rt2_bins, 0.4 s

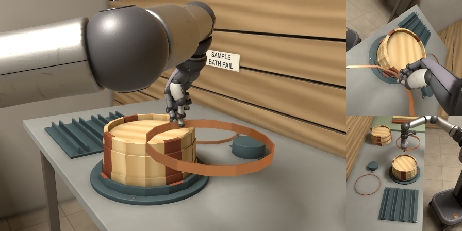R 495 -302 157, -18 -26 -95, 54 78 -32, 0, tips 13 34 104, 20 43 104, 5 45 105, -9 36 47. Base. Camera -98 -646 380, 82 50 -29, 52 -85 0

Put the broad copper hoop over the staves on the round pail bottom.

0 172 188 128 128 128 107 255 128 128 128 128 128 128 128 128 128 128 128 128 128 128 128
